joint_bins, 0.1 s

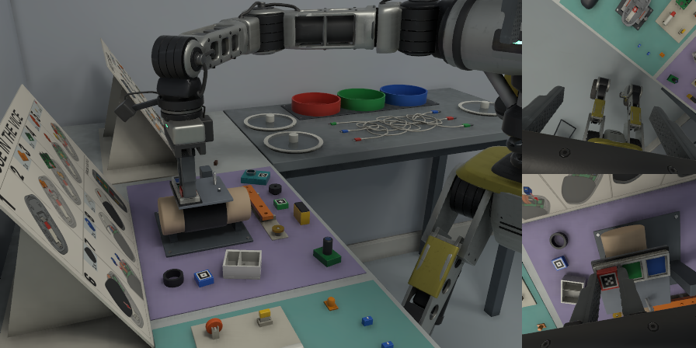R joints 87 54 -88 81 -92 89 -130, 506 -343 118, 0 0 -100, -39 -92 0, 23. L joints 142 32 -109 94 -47 98 -122, 382 130 391, 0 0 -100, 0 -100 0, 110. Torso joints 340. Base. Camera 888 267 454, -61 -68 -41, -74 67 -1

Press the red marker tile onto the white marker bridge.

128 128 128 128 128 128 128 88 128 128 128 128 128 128 128 255 128 128 128 128
